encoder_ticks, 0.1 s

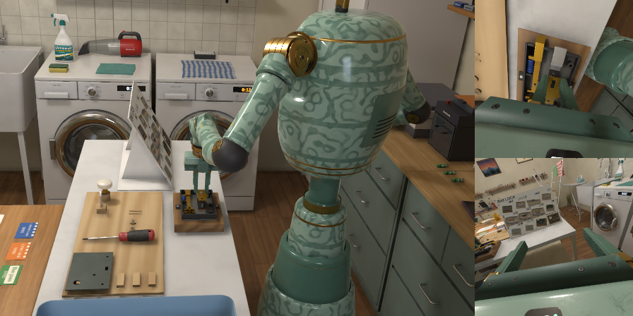R joints -35 22 8 116 -78 37 -103, 332 -237 196, 80 58 -14, 58 -81 -1, 110. L joints -10 48 -21 121 71 -106 28, 258 314 86, 0 0 -100, -66 -75 0, 23. Torso joints 487. Base. Camera -822 1443 910, 58 -70 -41, -75 -66 6
1655,2298,2133,3372,1162,2469,876,110,1938,2595,1811,3424,2855,846,2370,23,487,0,0,2048

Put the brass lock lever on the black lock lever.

1656,2298,2133,3371,1162,2470,875,110,1937,2596,1813,3422,2855,849,2367,18,487,0,0,2048
